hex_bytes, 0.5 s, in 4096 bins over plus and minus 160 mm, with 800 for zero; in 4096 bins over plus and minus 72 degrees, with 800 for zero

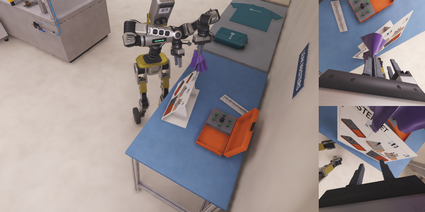R 182 884 1084, 16 94 -31, 37 -34 -86, 44. L 307 770 1072, 5 99 -14, -95 0 -31, 4. Base. Camera 1218, 4 78 62, 100 -6 0

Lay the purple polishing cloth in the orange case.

7F67FE80A80080080098F7F97FF805800800800FFFC7076664B
